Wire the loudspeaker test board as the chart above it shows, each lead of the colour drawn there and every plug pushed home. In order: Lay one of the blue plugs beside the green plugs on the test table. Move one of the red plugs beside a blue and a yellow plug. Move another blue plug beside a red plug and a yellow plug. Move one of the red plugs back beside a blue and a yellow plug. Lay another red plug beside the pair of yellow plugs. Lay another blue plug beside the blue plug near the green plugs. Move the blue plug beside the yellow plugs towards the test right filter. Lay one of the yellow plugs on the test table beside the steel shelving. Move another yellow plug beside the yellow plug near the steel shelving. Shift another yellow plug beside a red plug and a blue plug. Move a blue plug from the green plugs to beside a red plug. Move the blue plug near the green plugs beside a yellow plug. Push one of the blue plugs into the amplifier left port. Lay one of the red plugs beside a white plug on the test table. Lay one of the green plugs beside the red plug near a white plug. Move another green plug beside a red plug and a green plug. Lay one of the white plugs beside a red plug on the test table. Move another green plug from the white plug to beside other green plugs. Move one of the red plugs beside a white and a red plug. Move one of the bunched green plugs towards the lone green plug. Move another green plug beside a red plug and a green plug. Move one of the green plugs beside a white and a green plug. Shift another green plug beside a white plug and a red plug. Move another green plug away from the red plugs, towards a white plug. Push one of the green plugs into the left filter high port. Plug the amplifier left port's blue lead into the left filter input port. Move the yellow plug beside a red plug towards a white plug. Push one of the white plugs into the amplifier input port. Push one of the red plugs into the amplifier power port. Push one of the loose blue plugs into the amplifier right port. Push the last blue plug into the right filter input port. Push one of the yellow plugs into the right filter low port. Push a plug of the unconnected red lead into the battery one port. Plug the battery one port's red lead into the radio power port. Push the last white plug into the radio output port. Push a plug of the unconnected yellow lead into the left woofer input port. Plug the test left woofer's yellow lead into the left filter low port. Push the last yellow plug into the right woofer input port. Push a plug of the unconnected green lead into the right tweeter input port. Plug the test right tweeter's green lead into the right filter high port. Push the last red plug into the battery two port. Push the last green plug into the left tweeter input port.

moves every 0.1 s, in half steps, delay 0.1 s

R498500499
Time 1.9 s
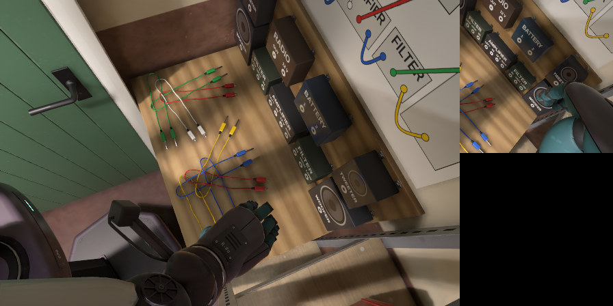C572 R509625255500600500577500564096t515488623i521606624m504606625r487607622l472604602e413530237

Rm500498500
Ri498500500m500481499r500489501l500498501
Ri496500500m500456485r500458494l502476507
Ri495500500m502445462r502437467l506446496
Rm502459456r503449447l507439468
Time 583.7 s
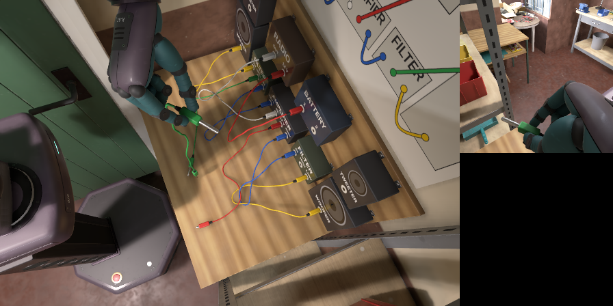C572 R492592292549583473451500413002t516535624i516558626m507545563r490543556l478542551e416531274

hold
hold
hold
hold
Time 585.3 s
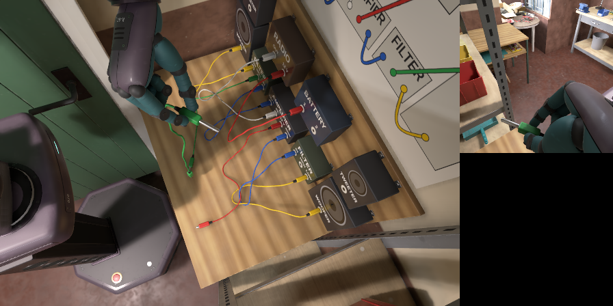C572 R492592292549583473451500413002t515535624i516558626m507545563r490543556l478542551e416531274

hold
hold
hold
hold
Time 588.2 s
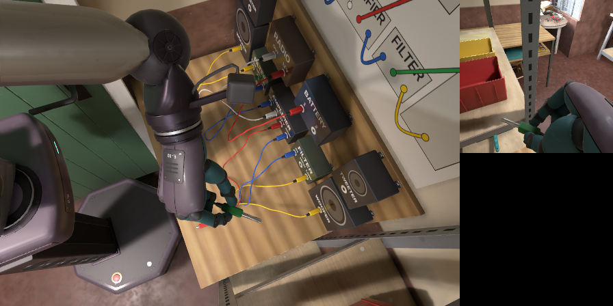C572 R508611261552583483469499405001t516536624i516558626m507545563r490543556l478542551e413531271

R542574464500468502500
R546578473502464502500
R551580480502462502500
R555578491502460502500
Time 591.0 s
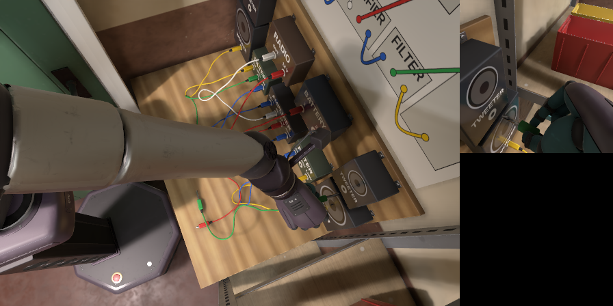C572 R556654272545586523545500411001t519535624i516558626m507545563r490543556l478542551e457549267

hold
hold
hold
hold
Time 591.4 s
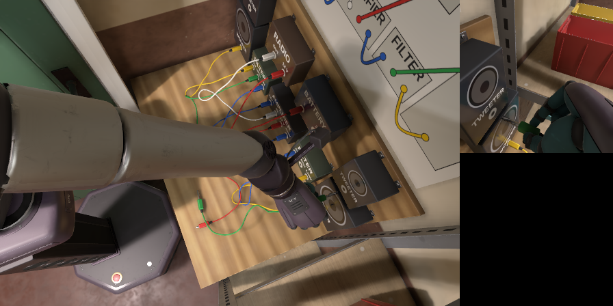C572 R556654272545586523545500411001t517535624i516558626m507545563r490543556l478542551e457549267

hold
hold
hold
hold
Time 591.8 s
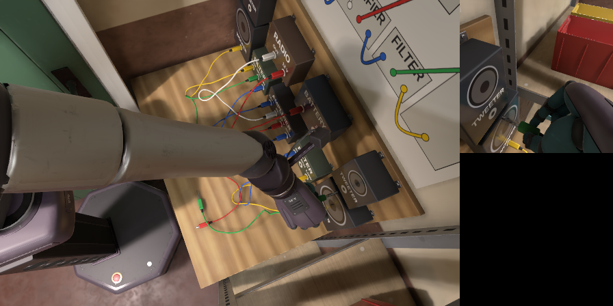C572 R556654272545586523545500411001t517535624i516558626m507545563r490543556l478542551e457549267

hold
hold
hold
hold
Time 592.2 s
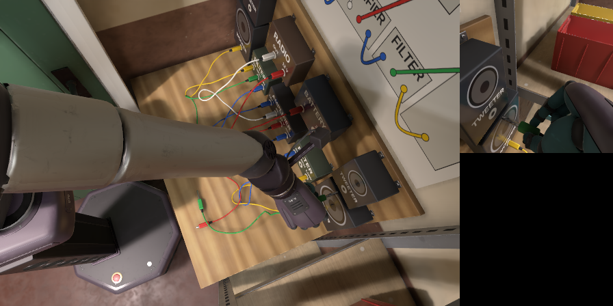C572 R556654272545586523545500411001t517535624i516558626m507545563r490543556l478542551e457549267

hold
hold
R504500501503496496500t499510497i502490497
R510500502505494495500
R516502503505494495500
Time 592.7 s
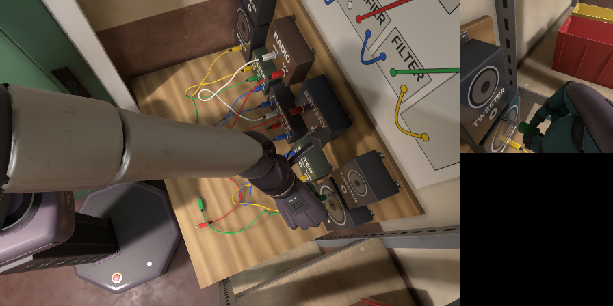C572 R556654272545586524546500411001t516535624i516558626m507545563r490543556l478542551e457549267

R520500504505494495500
R521500506
R519498508
R515498507
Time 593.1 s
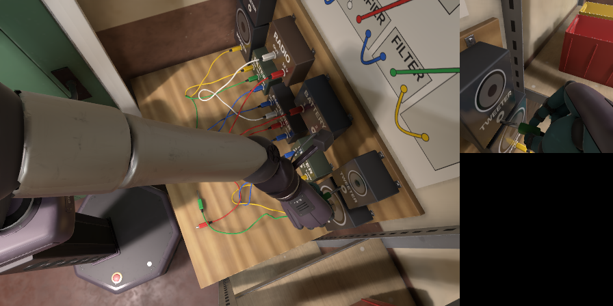C572 R559655273547584527549501413001t515535624i516558626m507545563r490543556l478542551e458550266

R511498506
Rt503511497i501488496
R507498506t505513496i502486495
Rt506515495i503484494
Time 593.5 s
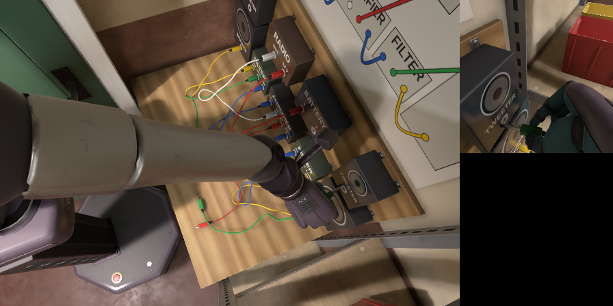C572 R561655273547584527549501413001t513535624i516558626m507545563r490543556l478542551e460551266

R502498502500500498500t506517494i503482493
Rt506519493i503480492
Rt506521492i503478491
Rt507521492i504479491
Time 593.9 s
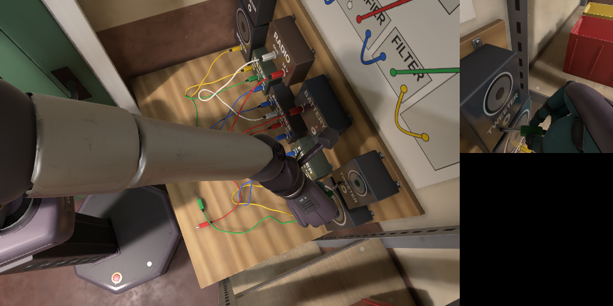C572 R561655274547584528549501413001t513536624i516558626m507545563r490543556l478542551e460552266

hold
R498498500t507520493
Rt507515495i499484494
Rt508516494i499483493
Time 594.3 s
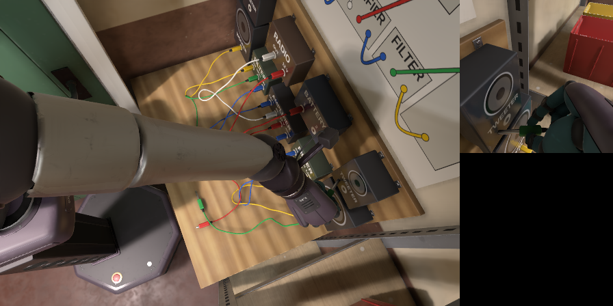C572 R561655274547584528549501413000t514536624i520557626m507545563r490543556l478542551e460552266

Rt507510497i499490496
hold
Rt508514496i502488496
Rt508516495i502485495
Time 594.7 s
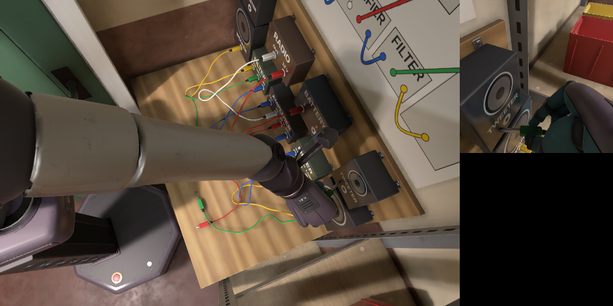C572 R561655274547584528549501413001t514535624i517558626m507545563r490543556l478542551e460551266

Rt508518494i502483494
Rt509519493i503482493
Rt509521492i503480492
Ri503479491
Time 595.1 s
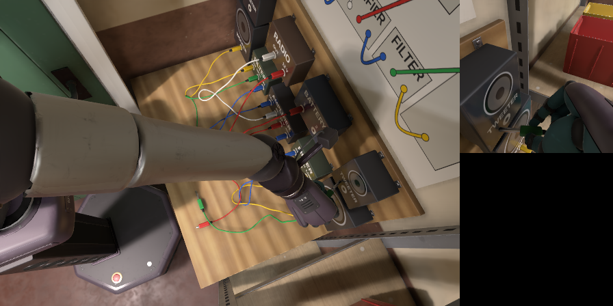C572 R561655274547584528549501413001t514536624i517558626m507545563r490543556l478542551e460551266

hold
hold
hold
R495498497
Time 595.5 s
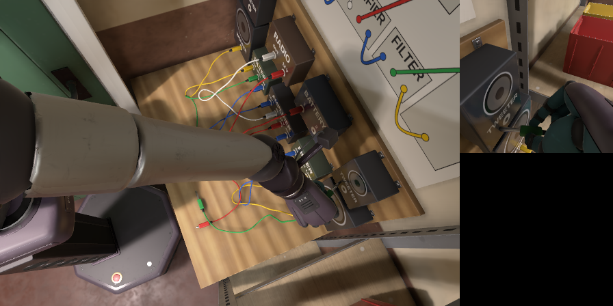C572 R561655274547584528549501413001t514535624i516558626m507545563r490543556l478542551e460551266

R489498496
R479498492
R472498488
R470500488t506519493i503483493
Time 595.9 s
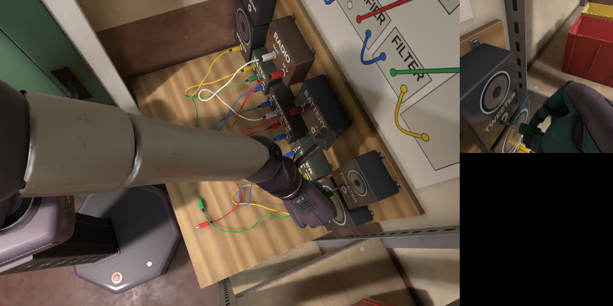C572 R560655273547584528549501413001t519535624i516557626m507545563r490543556l478542551e459551266

R474498488t499511496i501489496
Rt495509497i501491497
R491498496
hold
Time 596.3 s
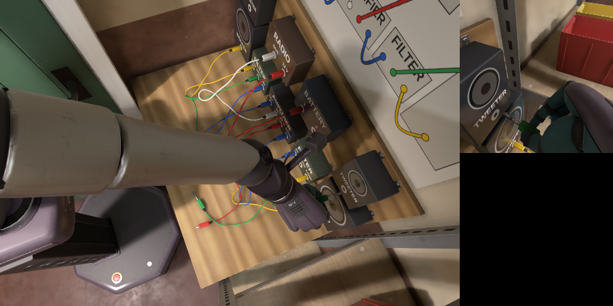C572 R556654272547584528549501413001t520535624i516558626m507545563r490543556l478542551e457549266

hold
hold
hold
hold
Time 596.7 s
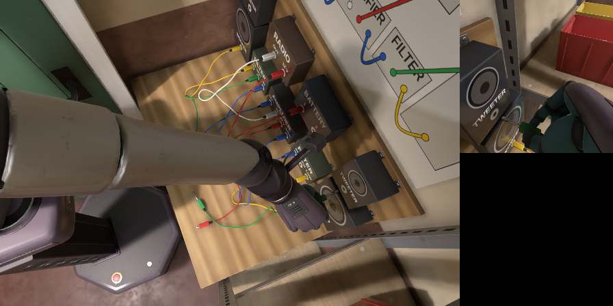C572 R556655272547584527549501413001t518535624i516558626m507545563r490543556l478542551e457549266

hold
R504498501500502502500
R509498504497502504500
R517498508497504504500
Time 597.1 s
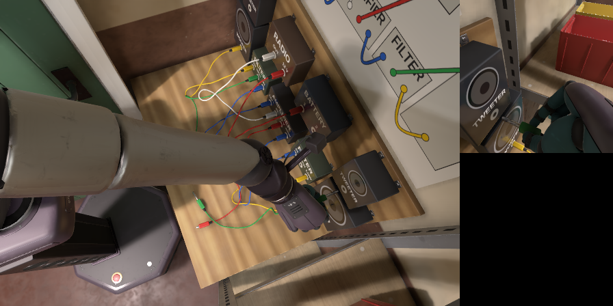C572 R556655272547584527548501412001t518535624i516558626m507545563r490543556l478542551e457549266

R520500510497504504500t498509497i502489496
R520498510
R519498508
R515498505
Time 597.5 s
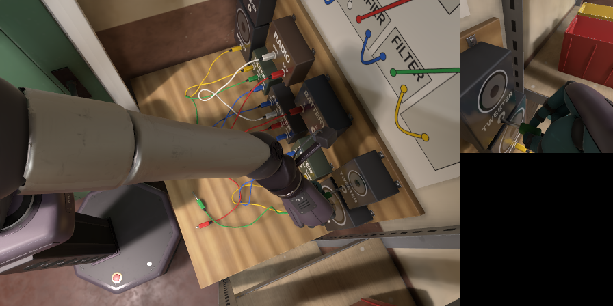C572 R560655273546585525547501412002t517535624i516558626m507545563r490543556l478542551e459551267

R511498504
Rt502511497
Rt504514496i502487496
R504498503t505516495i502485495
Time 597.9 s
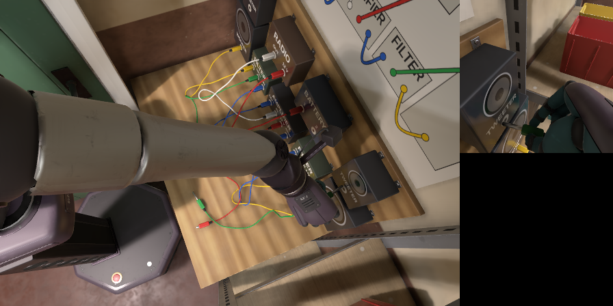C572 R561655274546585525546501411001t513535624i516558625m507545563r490543556l478542551e460552267

R502498502t505518494i503483493
Rt505519493i503480492
Rt506521492i504478491
Ri504479491
